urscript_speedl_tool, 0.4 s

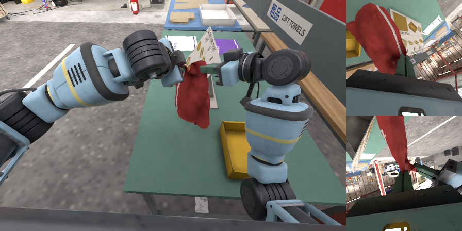R 97 258 419, -63 41 66, -72 0 -69, 3. L 19 271 443, 35 58 74, -34 -66 68, 2. Base. Camera 1396, 0 75 67, 100 0 0

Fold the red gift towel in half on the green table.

speedl(in_tool([-0.014, 0.022, -0.013, -0.32, 0.00, -0.15]), a=5) # right
rq_move(243) # right
speedl(in_tool([-0.032, 0.041, -0.086, -0.02, 0.29, 0.35]), a=5) # left
rq_move(255) # left
set_base([0.000, 0.000, 0.000])
